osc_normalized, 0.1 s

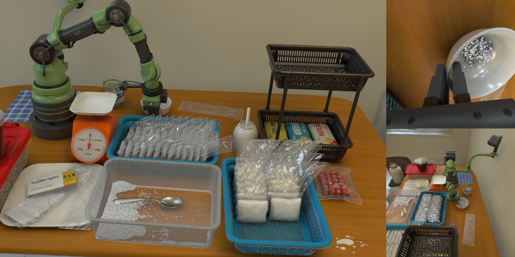R 318 56 42, 1 29 -96, 3 96 29, 10. Camera 463 -1149 762, 0 84 -55, 100 3 3

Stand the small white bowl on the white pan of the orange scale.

[0.000, 0.000, 0.000, 0.000, 0.000, 0.000, 0.85]
